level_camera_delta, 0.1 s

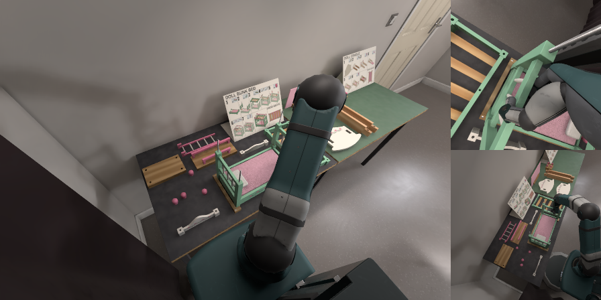R 310 690 623, -17 81 56, 21 59 -78, 0, tips 41 27 106, 20 34 103, 6 36 101. Base. Camera 895, 0 77 64, 100 0 0

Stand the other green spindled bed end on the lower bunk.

R502504500500500500500t493502500i500499499m500500499
